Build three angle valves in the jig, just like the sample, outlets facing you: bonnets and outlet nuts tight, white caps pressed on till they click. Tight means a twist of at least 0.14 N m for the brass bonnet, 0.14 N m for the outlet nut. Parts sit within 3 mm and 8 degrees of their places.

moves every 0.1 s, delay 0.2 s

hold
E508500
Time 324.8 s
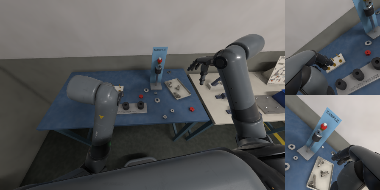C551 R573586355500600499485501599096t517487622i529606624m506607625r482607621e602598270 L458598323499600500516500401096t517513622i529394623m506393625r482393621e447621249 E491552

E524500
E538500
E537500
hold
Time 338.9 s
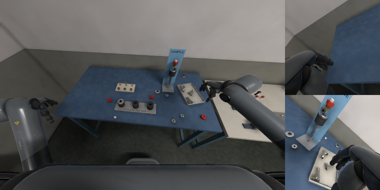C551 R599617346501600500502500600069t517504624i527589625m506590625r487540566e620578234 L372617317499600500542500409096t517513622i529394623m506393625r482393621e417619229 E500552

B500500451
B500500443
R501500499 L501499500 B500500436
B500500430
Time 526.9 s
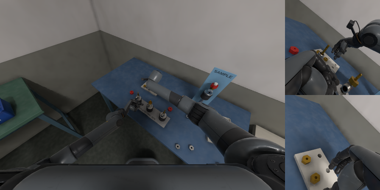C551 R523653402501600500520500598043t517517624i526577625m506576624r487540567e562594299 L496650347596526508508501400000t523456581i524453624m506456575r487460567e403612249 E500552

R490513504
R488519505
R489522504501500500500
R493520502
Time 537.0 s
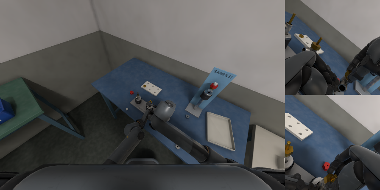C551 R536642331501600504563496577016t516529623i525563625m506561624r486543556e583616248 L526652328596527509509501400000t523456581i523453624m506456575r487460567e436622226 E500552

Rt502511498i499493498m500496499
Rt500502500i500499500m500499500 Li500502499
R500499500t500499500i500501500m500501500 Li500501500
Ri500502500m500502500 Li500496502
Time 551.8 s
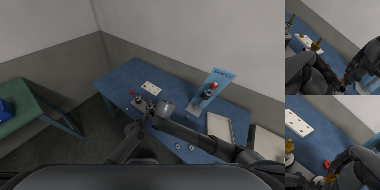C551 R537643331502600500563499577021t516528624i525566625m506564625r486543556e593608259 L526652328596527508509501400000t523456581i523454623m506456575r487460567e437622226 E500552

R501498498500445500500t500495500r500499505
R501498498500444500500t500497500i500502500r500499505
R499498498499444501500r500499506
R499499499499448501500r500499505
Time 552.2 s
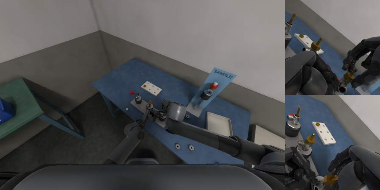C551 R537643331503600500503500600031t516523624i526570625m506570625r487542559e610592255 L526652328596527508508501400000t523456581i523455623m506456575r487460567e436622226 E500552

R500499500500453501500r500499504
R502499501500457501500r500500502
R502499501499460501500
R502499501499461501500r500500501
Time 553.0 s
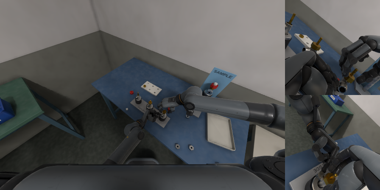C551 R538642332503600501402502522032t517522624i526571625m506571625r487540566e619559270 L526652328596527509509501400000t523456581i523455623m506456575r487460567e437622225 E500552

R499499500499446501500
R499500500499444500500
R499500501499444499500e467510536
R499501500499445499500
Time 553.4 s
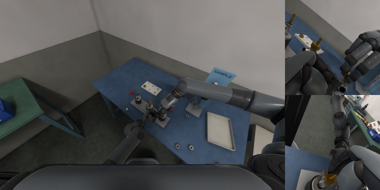C551 R538641332501600502414502450032t517522624i526571625m506571625r487540567e610564283 L526652328596527509509501400000t523456581i523455623m506456575r487460567e437622225 E500552

R499501500500445499500
R500501500500444499500e469500525
R500501500500445498500
R499500500500461498500e481493515
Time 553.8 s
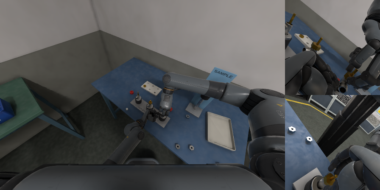C551 R537641332500600501479501402032t517522624i526571625m506571625r487540567e597568296 L526652328596527509509501400000t523456581i523455623m506456575r487460567e437622225 E500552

R499500500500483499500
hold
hold
hold
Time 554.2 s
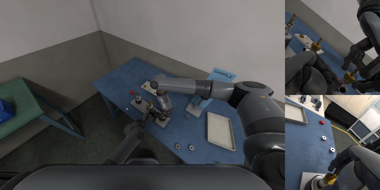C551 R537641332501600501534501406032t517522624i526571625m506571625r487540567e590566303 L526652328596527509509501400000t523456581i523455623m506456575r487460567e437622225 E500552

hold
R500501500t500505500i500496500m500496500
Rt500506500i500495500m500495500
R501501500i500495500m500495500
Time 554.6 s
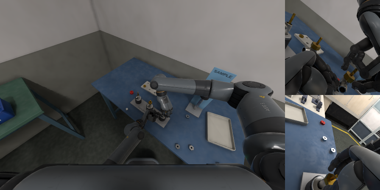C551 R537642332501600501535501406032t517522624i526571625m506571625r487540567e589566303 L526652328596527508509501400000t523456581i523455623m506456575r487460567e437622225 E500552

Rt500505500i500495500m500495500
Rt500499500i500495500m500495500
R500500499500504500500t501505499i500498499m500498499
R500500499500523500500t502515495i500495498m500495497r500500498
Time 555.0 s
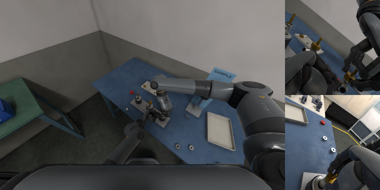C551 R537642332501600501535501406022t516527624i525565625m506566625r487540567e589566303 L526652328596527508509501400000t523456581i523455623m506456575r487460567e437622225 E500552

R501500499500544500500t503526492i499491497m500492496r500500497
R501500500500553500500t503526491i499489496m500489495e525498482
R501500500500555501500i499487496m500488495r500500497
R500500499500556501500i499486496r500500497
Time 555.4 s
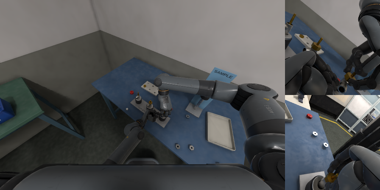C551 R538642332502600501501501400018t516530623i525564624m506564624r487540565e594567300 L526652328596527509509501400000t523456581i523455623m506456575r487460567e437622225 E500552

R500500499500556501500e532493469
R500500499500556501500r500500497
R500500499500555501500
R500500500500551500500e524484468
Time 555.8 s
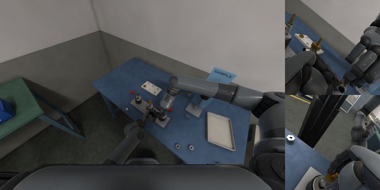C551 R538643332502600501427502432017t516531623i525564625m506564624r487540562e606565288 L526652328596527508509501400000t523456581i523455623m506456575r487460567e437622226 E500552

R500500500501548500500t504524491m500489496r500501497
R500500500501545500500
R499500499501541501500e512499474
R498500499501538501500e509520470
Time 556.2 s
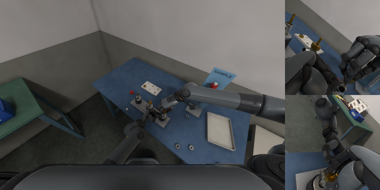C551 R538643332503600500400503503017t516530623i525564625m506564624r487541559e617559275 L526652328596527508508501400000t523456581i523454623m506456575r487460567e436622226 E500552

R499500499501539501500t504523492i499487496m500490496r500502499
R499500500501541500500e501539469
R498500500501543500500 Li500501500
R499499501501549500500t504522492i499488496 Li500500499
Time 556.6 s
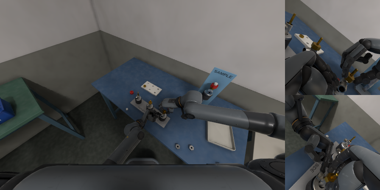C551 R538643331502600500420502560017t516530623i525564625m506563624r487542557e621565263 L526652328596527508508501400000t523456581i523455623m506456575r487460567e437622226 E500552

R500499501501554500500
R500500502501556499500e466558496 Li500499500
R500500502501556499500m500491496 Li500498500
R499499501501556499500 Li500497500
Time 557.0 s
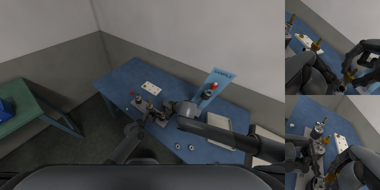C551 R537644331501600499479501598017t516530623i525564625m506563624r486543556e615586253 L526652328596527508508501400000t523456581i523453624m506456575r487460567e437622226 E500552

R499499500501551499500e449542514 Li500498500
R499499500500530498500
R499499500500510499500
Li500499500
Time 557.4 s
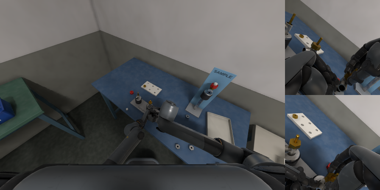C551 R537644331501600500556499583017t516530623i525564625m506563624r486543556e595608256 L526652328596527508509501400000t523456581i524452624m506456575r487460567e437622225 E500552

Li500498500
R500499500500500499500
hold
Rt502516495i499491497m500493497
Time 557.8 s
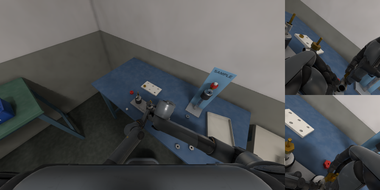C551 R537643331502600500563499577017t516530623i525564625m506563624r486543556e592609257 L526652328596527508509501400000t523456581i524452624m506456575r487460567e437622225 E500552

Rt501505499i500497499m500498499
R501499500t500499500i500501500m500501500
Rt500499500i500501500m500501500
R500499500500495500500t500499500i500502500m500502500
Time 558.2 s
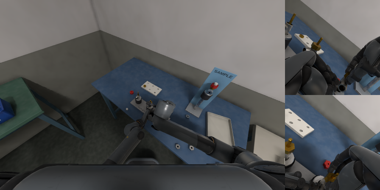C551 R537643331502600500563498577018t516530623i525565625m506564624r486543556e592609257 L526652328596527508509501400000t523456581i524452624m506456575r487460567e437622225 E500552

R499498500500475500500t500498500i500502500m500502500
R500498499500454500500t500494500i501506500m500506500r500499502e547463489 Li500499500
R501499498500446500500i500504500m500505500r500499505
R501499497499445501500m500503500r500499505
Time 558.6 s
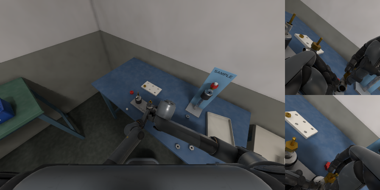C551 R537643331503600500550498586023t516528624i525567625m506566624r486543556e597606256 L526652328596527508509501400000t523456581i524452624m506456575r487460567e437622225 E500552

R500498498499444501500t501499500r500499505e538440500
R499498499500445501500r500499505
R499499499500450501500r500499504
R501499500499455501500r500499504
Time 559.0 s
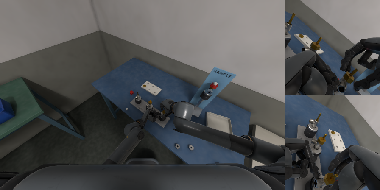C551 R537643331503600500470501595032t516522624i526571625m506571624r487542561e616584254 L526652328596527509509501400000t523456581i524452624m506456575r487460567e436622226 E500552

R502499501499459501500r500499502
R502499502500461501500
R501499502500462501500
R500498501499460500500
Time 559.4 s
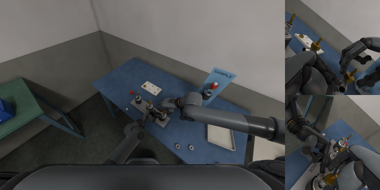C551 R538642331503600501416502554032t517522624i526571625m506571624r487540566e620564264 L526652328596527509509501400000t523456581i524452624m506456575r487460567e437622225 E500552

R499498500499455500500
R499499500499451501500
R499499500499448501500
R499499500499445500500
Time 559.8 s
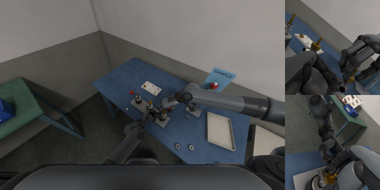C551 R538642332503600502400503495032t517522624i526571625m506571624r487540567e617560275 L526652328596527509509501400000t523456581i524452624m506456575r487460567e437622225 E500552

R499500501499444499500
R499501500499444499500
R499501500499444499500e466505531
R499501500499444499500
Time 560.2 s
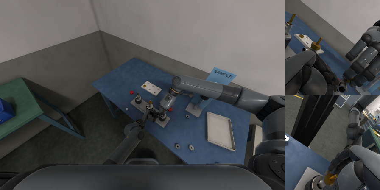C551 R537641332501600502435502424032t517522624i526571625m506571624r487540567e605567289 L526652328596527509509501400000t523456581i524452624m506456575r487460567e437622225 E500552

R499501500500445499500
R499501500500453499500e478492518
R499500500500474499500
hold
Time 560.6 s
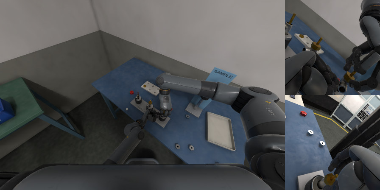C551 R537642332500600501512501401032t517522624i526571625m506571624r487540567e593569300 L526652328596527509509501400000t523456581i524452624m506456575r487460567e437622225 E500552

hold
R501500500500500499500
hold
hold
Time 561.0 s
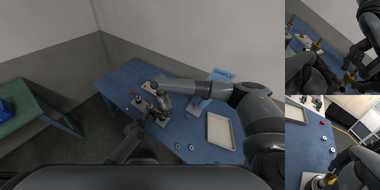C551 R537642332501600501535501406032t517522624i526571625m506571624r487540567e589567303 L526652328596527508509501400000t523456581i524452624m506456575r487460567e437622225 E500552

R500501500t500505500i500495500m500496500
Rt500510500m500490500
R501501500t500505500i500495500m500495500
Rt500501500i499495500m500495500
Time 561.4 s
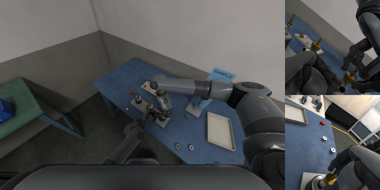C551 R537642332502600501535500406031t517523624i526570625m506570624r487540567e589567303 L526652328596527508509501400000t523456581i524452624m506456575r487460567e437622225 E500552

Rt500498500i500495500m500500499
R500500499500504500500t501510497i500496498m500495498r500500499
R500501499500521500500t502521494i500493498m500492497r500500497
R500501500500539500500t502522493i500494497
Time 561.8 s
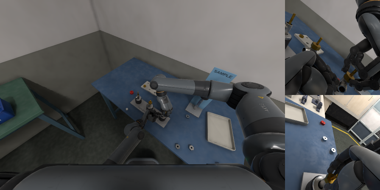C551 R537642332502600501535500406021t517526624i525564625m506564625r487540567e589567303 L526652328596527508509501400000t523456581i524452624m506456575r487460567e437622225 E500552

R501500500500547500500t502519494i499493498m500491497r500500497
R502500499500549500500t502520494i499491497m500489496r500500497e526498480
R501500499500550501500t503522493i499490497m500487495r500500497
R500500499501550501500t503523492r500500497e530493473
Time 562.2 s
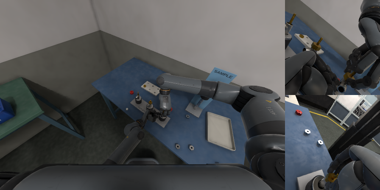C551 R537643332502600501487501401017t517531623i525563624m506564625r487540564e595568298 L526652328596527508509501400000t523456581i524452624m506456575r487460567e437622225 E500552

R500500499500550500500r500500497
R500500500500549500500
R500500500501549500500r500501498e526485469
R500500500501549501500
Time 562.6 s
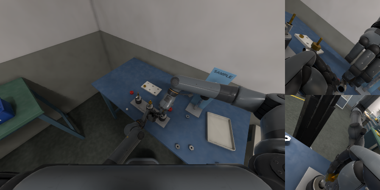C551 R538643331502600500422502437016t517531623i525563624m506564625r487540560e607566287 L526652328596527508509501400000t523456581i524452624m506456575r487460567e437622226 E500552

R500500500501546501500
R501501499501542500500r500501499
R500501499501539500500e511507472
R498500499501538501500e509527465 Li500499500
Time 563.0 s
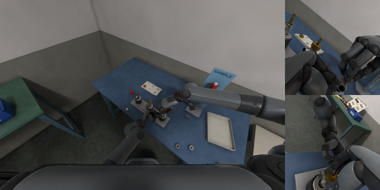C551 R538643332503600500400503505016t517531623i525562624m506564625r487541558e617560275 L526652328596527508508501400000t523456581i524452624m506456575r487460567e437622226 E500552

R499500500501540501500e504540462 Li500500499
R500500500501544500500
R500500500501548499500
R500500501502550499500
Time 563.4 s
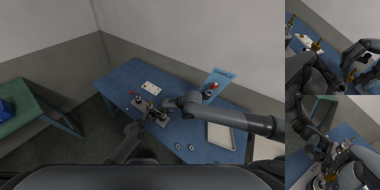C551 R538644331502600499420502560016t516531623i525562624m506564625r487542557e620569261 L526652328596527508508501400000t523456581i524452624m506456575r487460567e437622225 E500552

R500499501502547500500t504523492m500486494r500501499
R500499501501530500500
hold
Rt506522492i500494498
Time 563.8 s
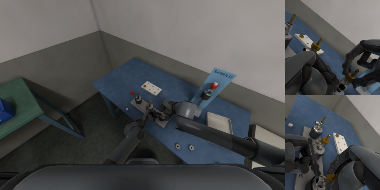C551 R538644331501600500478500598015t515531623i525561624m506565625r487542557e613590250 L526652328596527509509501400000t523456581i524452624m506456575r487460567e437622226 E500552

hold
R501499501500502499500t506521493i500495498m500487494
R500500500500511500500
R499500499500519500500
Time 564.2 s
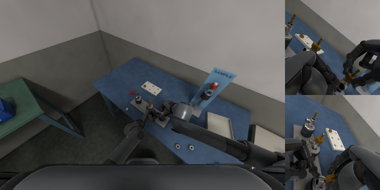C551 R537644331502600500487500599015t516531623i525560623m506564625r486543556e611593250 L526652328596527509509501400000t523456581i524452624m506456575r487460567e437622226 E500552

R499500499500514500500
hold
Rt505522492m500486494
hold
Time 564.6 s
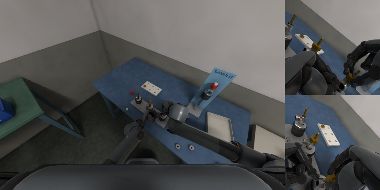C551 R537644331502600500505500600015t516531623i525560623m506564624r486543556e607599250 L526652328596527509509501400000t523456581i524452624m506456575r487460567e437622225 E500552

R500500500500502500500 Li500499500
R500500500500511500500
R500500500500519500500e484516505
R500500500500515500500 Li500499500
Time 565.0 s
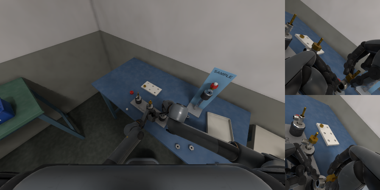C551 R537644331502600500509500600015t516531623i525560623m506564624r486543556e606599250 L526652328596527509509501400000t523456581i524452624m506456575r487460567e437622225 E500552

Li500498500
Rt506523492m500485494
hold
Li500498500
